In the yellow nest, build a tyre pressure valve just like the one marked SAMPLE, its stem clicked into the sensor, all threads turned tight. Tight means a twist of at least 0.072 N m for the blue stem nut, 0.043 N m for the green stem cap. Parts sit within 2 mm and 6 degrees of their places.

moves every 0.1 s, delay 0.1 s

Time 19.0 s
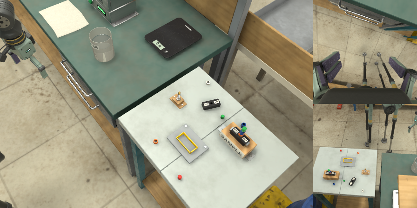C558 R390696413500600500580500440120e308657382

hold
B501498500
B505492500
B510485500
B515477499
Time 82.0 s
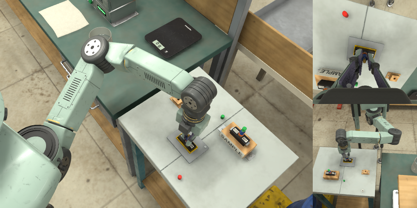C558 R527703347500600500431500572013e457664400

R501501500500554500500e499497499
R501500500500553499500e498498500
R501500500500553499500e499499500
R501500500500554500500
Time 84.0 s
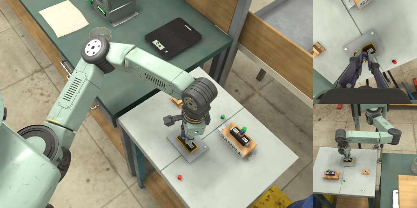C558 R527703346499600500501500400013e458665400

R499500500500541500500
R500500500500520500500
hold
hold
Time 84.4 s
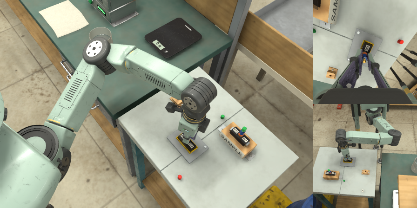C558 R527703347500600500447500415013e459666400

R500500500500500500510
R500500500500500500508
hold
hold
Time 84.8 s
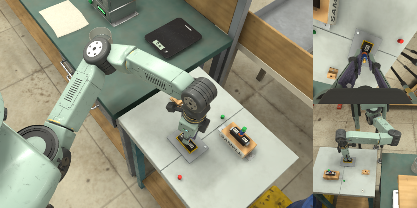C558 R527703347500600500447500415021e459666400

R500500500500496500500
R500500500500478500500
R500500500500458500500
R500500500500448500500
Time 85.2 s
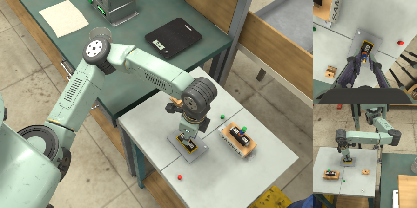C558 R527703346500600500458500409021e458665400

R500500500500446500500
R500500500500446500500
R501500500500445500500e494487497
R501500500500446499500e497493498
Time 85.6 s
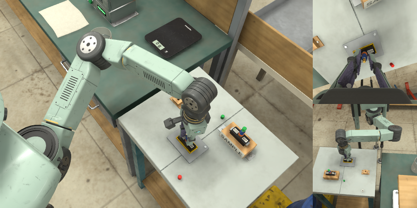C558 R527703346499600500533500406021e455657399

R500500500500447499500e498500501
R500500500500446500500e500500500
R500500500500446500500e501501500
R500500500500447500500e499499500
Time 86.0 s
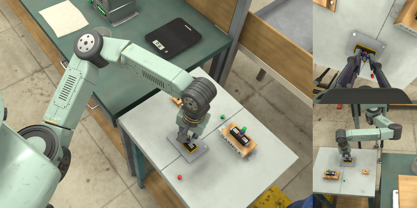C558 R527703347500600500591500458021e454656398

R500500500500446500500e499501501
R500500501500446500500e499499500
R500500500500446500500e499501501
R500499500500446500500e499499500
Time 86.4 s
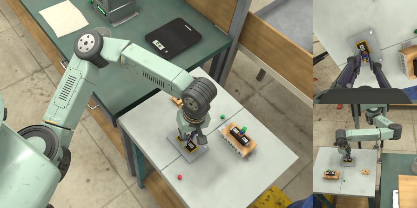C558 R527703347500600500594500534021e454656398

R500500500500447499500e499501501
R500500500500445500500e499499500
R499500500500445500500e500502501
R500500500500447500500e500499500
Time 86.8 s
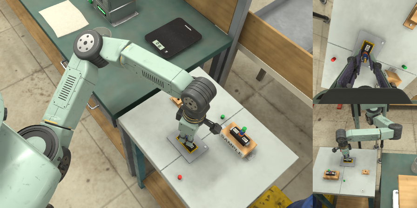C558 R527703347500600500542500591021e454656398

R500500500500447500500e500500500
R500500500500447500500e499499500
R500500500500445500500e500501500
R499500500500446500500e499499500
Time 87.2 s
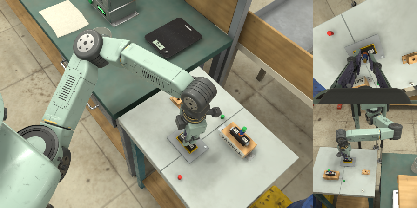C558 R527703347500600500465500594021e454656398

R499500500500446500500e500501500
R500500500500447500500e501499499
R500500499500447500500e501500500
R500500499500445500500e500498499
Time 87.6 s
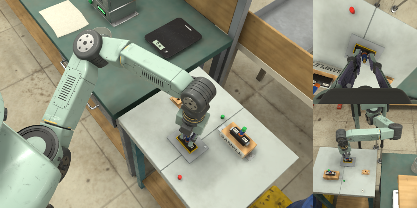C558 R527703347500600500405500532021e454655398

R500500500500450500500
R500500500500468500500
R500500500500488500500
hold
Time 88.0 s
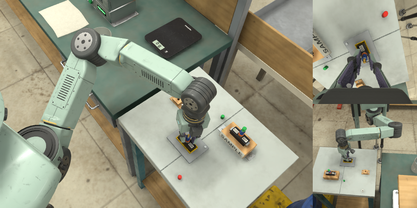C558 R527703347500600500403500477021e453652397

R500500501500500500487
hold
hold
hold
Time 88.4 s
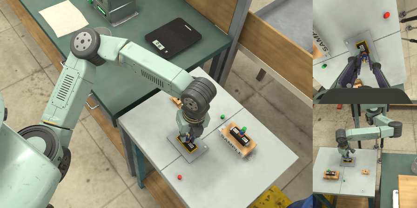C558 R527703347500600500403500475016e453652397

hold
hold
R500500500500503500500
R500500500500522500500e505512504
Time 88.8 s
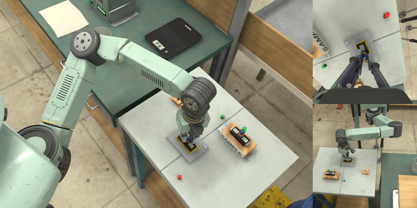C558 R527703347500600500403500475013e453652397

R500500500500542500500
R500500500500552500500
R500500500500553500500
R500500500500553500500
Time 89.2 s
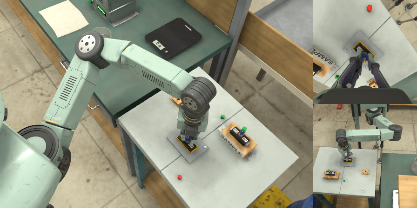C558 R527703347500600500403500525013e455659399

R500501500500554500500e506511502
R500500500500554500500e503505501
R500500500500553500500e502503500
R500500500500554500500e500501500
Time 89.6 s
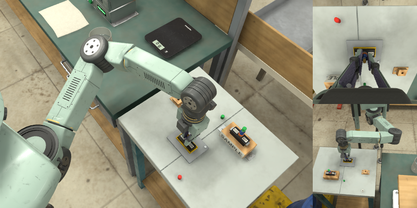C558 R527703347500600500449500586013e457663400

R501500500500555500500
R500500500500554500500e500498499
R500501499500554500500
R500500499500554500500e499498500
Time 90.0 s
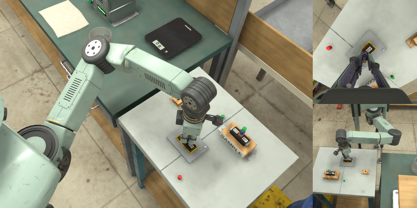C558 R527703347500600500534500594013e458665400

R500500499500554500500e500499500
R500500500500554500500e498495499
R500500500500554500500e499499500
R500500500500555501500e502503500
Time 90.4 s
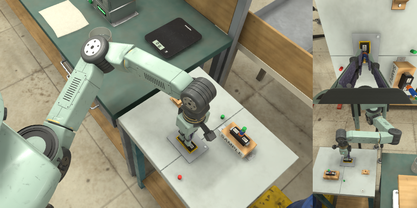C558 R527703347501600500586499552013e457664400

R500500499500554501500e501500500
R500500499500553501500
R500500499500554500500e499499500
R500501500499554500500e499500500
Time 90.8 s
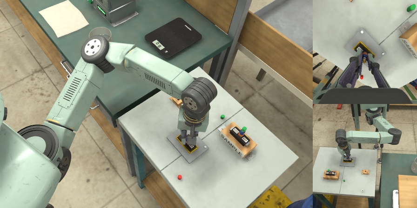C558 R527703347500600500597500475013e458665400

R499500500500554500500e498498500
R499500500500555501500e501501500
R499500500500555501500e500497499
R500500500500553500500e499498500
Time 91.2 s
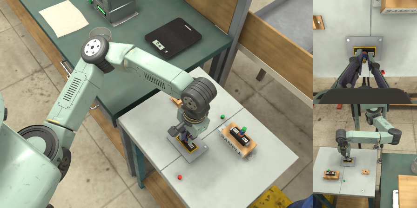C558 R527703346500600500550500413014e458664400

R500500500500554500500
R500500499500554500500
R500500499500551500500
R500500499500534500500
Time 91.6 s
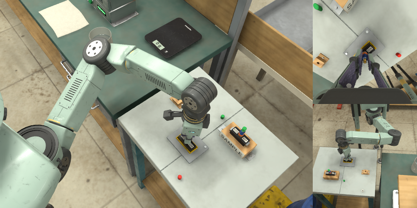C558 R527703347499600500476500403014e459667400

R500500500
hold
hold
R500500500500500500510
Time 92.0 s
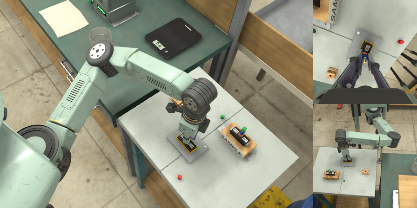C558 R527703346500600500448500414013e460670401

R500500500500500500508
hold
hold
hold
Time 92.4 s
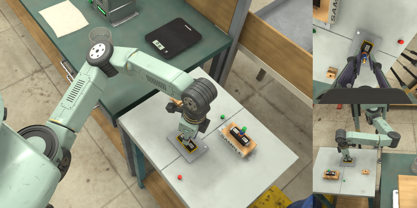C558 R527703346500600500448500414021e460670401

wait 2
R500500500500497500500
R500500500500480500500
R500500500500461500500
R500500500500451500500
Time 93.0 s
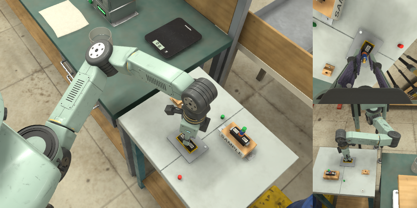C558 R527703346499600500466500406021e460669401

R500499500500449499500e489480498
R500499500500449499500
R500500500500450500500
R500500500499449500500
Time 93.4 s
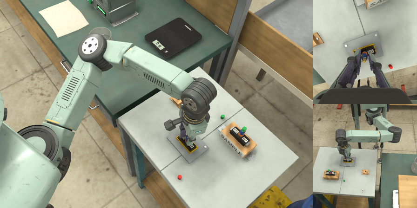C558 R527703346500600500538500408021e456661399

R500500501499449500500
R500500501500450500500e497495499
R501500500500450500500e500500500
R501500500500449500500e502504501
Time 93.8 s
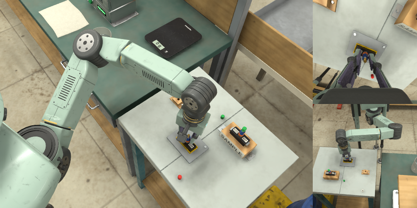C558 R527703347500600500591500458021e454655398

R500499500500449500500e500500500
R500499500500449499500e500502501
R499500501500453500500
R499500500500470500500
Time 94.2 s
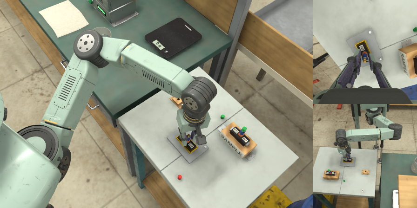C558 R527703347500600500593500538021e454655398

R500500500500489500500
hold
R500500501500500500487
R500500500
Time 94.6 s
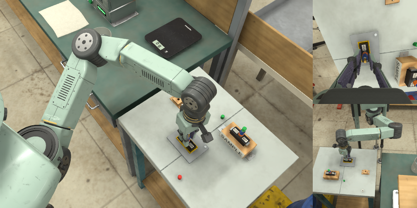C558 R527703347500600500588500547021e453654398

hold
hold
hold
hold
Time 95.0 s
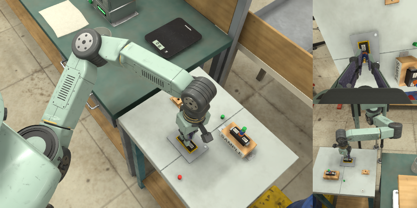C558 R527703347500600500588500547013e453654398

R500500500500504500500
R500501500500521500500
R500501500500539500500
R500501499500549500500
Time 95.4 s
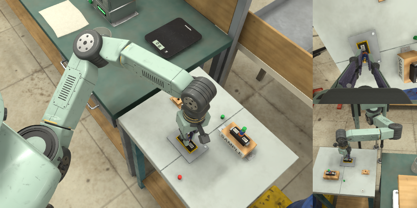C558 R527703347500600500596500528014e454655398

R500501499500551500500
R499501499500552501500
R499501500500551501500e503506501
R500501500500552500500
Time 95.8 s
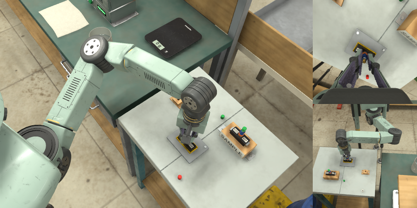C558 R527703347500600500590500456014e457663400

R500501499500551500500e500500500
R500501499500551500500e500498499
R500500500500551500500e500500500
R499500500500552500500e500498499
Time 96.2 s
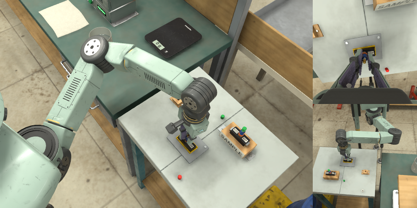C558 R527703346500600500536500407014e457664400

R499500500500551500500
R499499500501551500500
R500499500500548500500
R500499499500532500500
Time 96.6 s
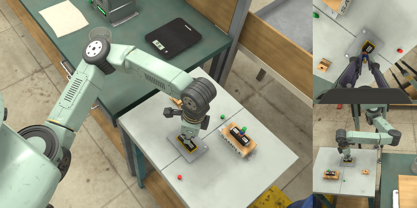C558 R527703347500600500464500407014e458666400

R500500500500512500500
hold
hold
R500500500500500500510
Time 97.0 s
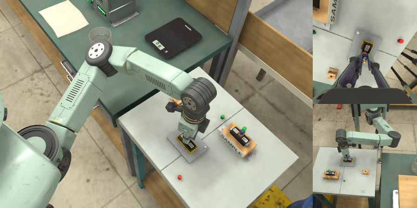C558 R527703347500600500447500415013e460669401

R500500500500500500508
hold
hold
hold
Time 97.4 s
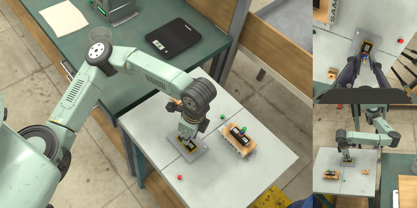C558 R527703347500600500447500416021e460669401

hold
R500492500500500500507
R500484500
R500477500
R501475500500498500500
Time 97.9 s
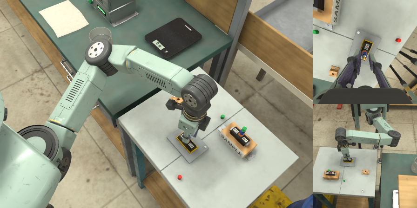C558 R527697347500600500447500415021e460666400

R507480505500488500500e501482493
R515487511500476500500
R522493517500465500500
R526497520500457500500
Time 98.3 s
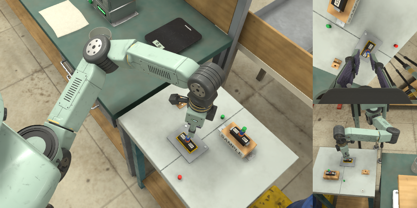C558 R531691350500600500468500405028e460661398

R528499522500452500500
R529502522500451500500
R529504522501451499500
R528507521501452499500
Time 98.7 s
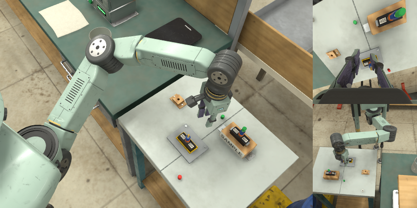C558 R543691358499600499536500407028e463656394

R528509521500452499500
R527512521500451499500
R526517520501451499500
R522520517501454500500
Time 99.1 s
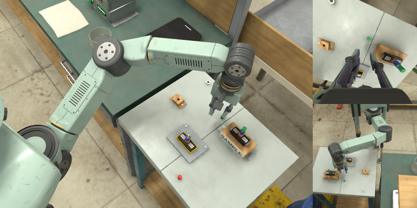C558 R555695367500600499588500453028e469655389

R517522512500460499500
R511521508500469499500
R505516504501483499500
R502511502
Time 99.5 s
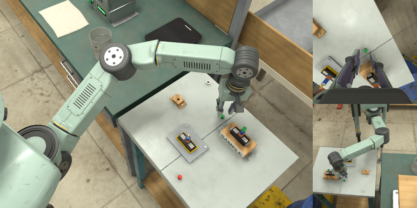C558 R561704372500600499600500504028e473658387

hold
R500502500500500500500
hold
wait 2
R500507500
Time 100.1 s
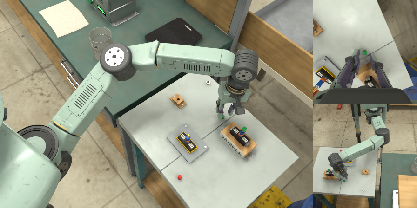C558 R562706372500600500600500506028e473659388

R500514500
R500517501
R500515500
R500510500
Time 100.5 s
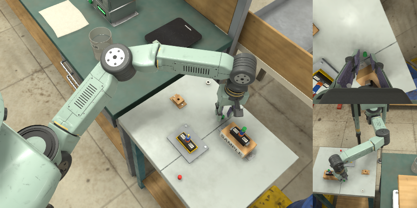C558 R562711372500600500600500506028e473661389

R500506500
hold
hold
R500500500500500500472
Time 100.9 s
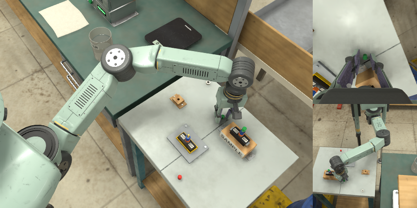C558 R562714372500600500600500506028e473662389

hold
hold
hold
hold
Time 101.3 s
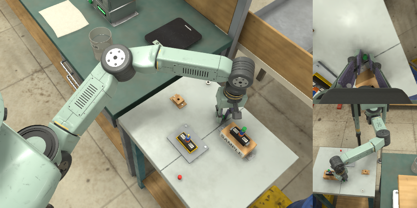C558 R562714372500600500600500506016e473662390

hold
hold
hold
hold
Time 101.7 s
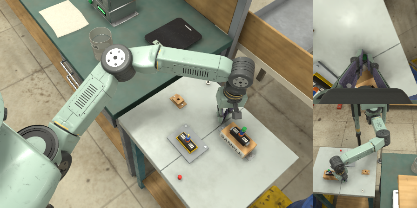C558 R562714372500600500600500506009e473662389

hold
R498488498500492500500
R493476494500482500500e494482496
R483467486500474500500e487481500
R472466479500469500500e481483505
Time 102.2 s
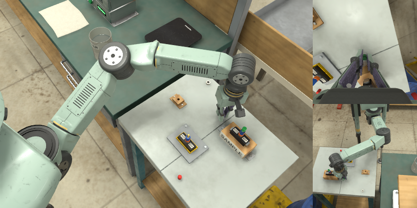C558 R559707370500600500597500523009e472658389

R465471475499466500500e477486508
R461475471499465501500e476489509
R458481469499466501500e478494509
R459486469499467501500e479495508
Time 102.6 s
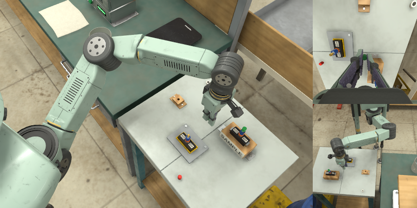C558 R544695359501600500575499567009e463652392

R463492472500471501500e483497507
R469496477500478501500e490503507
R478501484499487501500e494506506
R487504490
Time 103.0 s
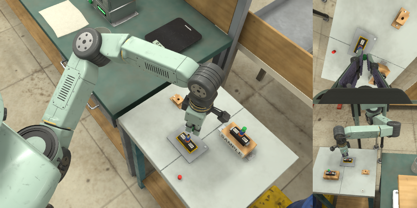C558 R529692348501600501544499590009e454652396

R494504495
R498502498
hold
R500501500
hold
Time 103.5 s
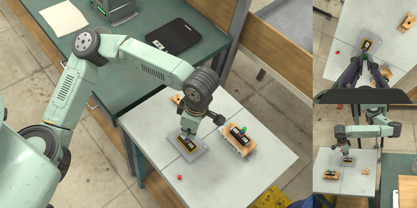C558 R527693347500600500543500590009e454652396

hold
hold
R500502500
R500504501
R500505501
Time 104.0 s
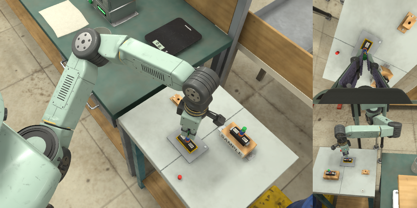C558 R527694347500600500543500590009e454652397

R500505500
R500505499
R500505500
R500505500
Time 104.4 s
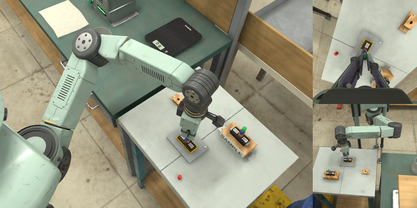C558 R527696347500600500543500590009e454653397

R499504500
hold
hold
R500501500500522500500
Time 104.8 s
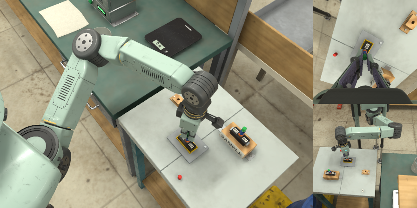C558 R527697347501600500543500590009e454654397

R501501500500544500500
R501502500500554501500
R501502500500555501500
R500502500500555500500e504509502
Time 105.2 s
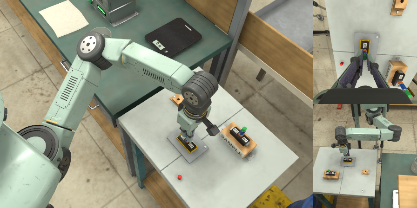C558 R527697347500600500581500558009e457659399

R500502500500554500500e502504501
R500502500500554500500e499498500
R500502500500554501500e501501500
R500502500500554501500e499497499
